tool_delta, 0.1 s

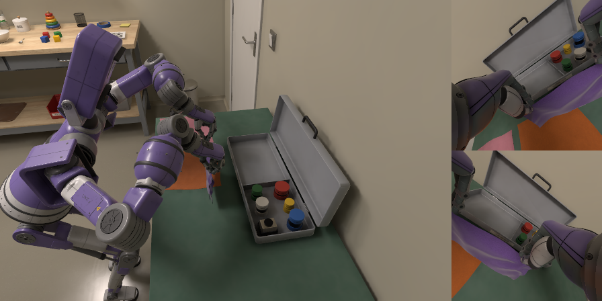R -41 642 673, 3 100 0, 98 -3 18, 0, tips 16 39 123, 23 47 125, 7 46 125, -10 43 56. L -73 643 852, 3 100 1, -98 3 -17, 0, tips 16 -39 124, 24 -50 126, 6 -50 124, -10 -43 56. Base. Camera 1613, 0 64 77, 100 0 0

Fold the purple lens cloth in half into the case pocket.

R530514501500500500500t500508497i499495498m499497498r500500500 L470485501500500500500t501490497i499506498m500504498r500500500 B500500500
